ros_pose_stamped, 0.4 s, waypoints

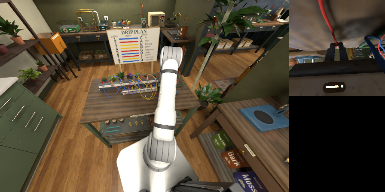R 438 -462 26, -21 -73 -66, 96 -29 1, 12. Base. Head -26 49. Camera -5 115 719, 59 -29 -76, -45 -90 0
pose: {position: {x: 0.4385, y: -0.4620, z: 0.0258}, orientation: {x: 0.731, y: 0.541, z: -0.331, w: 0.251}}
gripper: {position: 0.0115}
base: {forward: 0.0000, left: 0.0000, turn_left: 0.000}
head: {pan: -0.461, tilt: 0.855}

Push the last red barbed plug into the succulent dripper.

pose: {position: {x: 0.4662, y: -0.4472, z: 0.1412}, orientation: {x: 0.844, y: 0.485, z: -0.154, w: 0.171}}
gripper: {position: 0.0002}
base: {forward: -0.0001, left: 0.0000, turn_left: 0.000}
